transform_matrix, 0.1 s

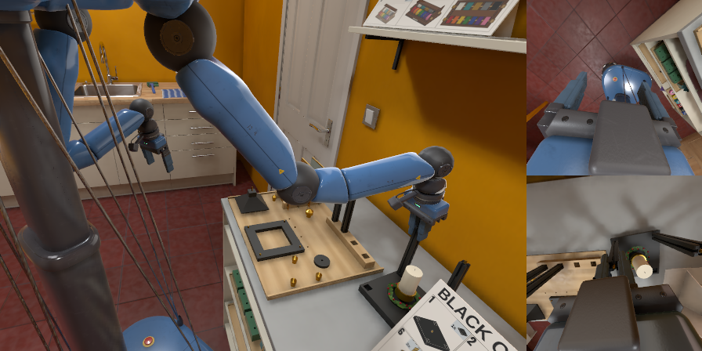R 501 -628 186, 18 -10 -98, -48 -88 0, 18. L 303 239 157, 21 2 -98, 10 -99 0, 94. Base. Camera -258 -640 671, 72 51 -48, 60 -79 6
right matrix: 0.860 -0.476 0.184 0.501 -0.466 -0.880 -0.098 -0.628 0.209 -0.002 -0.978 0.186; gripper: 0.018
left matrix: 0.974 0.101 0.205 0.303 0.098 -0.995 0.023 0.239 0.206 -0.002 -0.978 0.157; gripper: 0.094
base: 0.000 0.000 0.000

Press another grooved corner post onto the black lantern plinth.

right matrix: 0.860 -0.476 0.183 0.500 -0.466 -0.880 -0.097 -0.628 0.207 -0.002 -0.978 0.180; gripper: 0.000
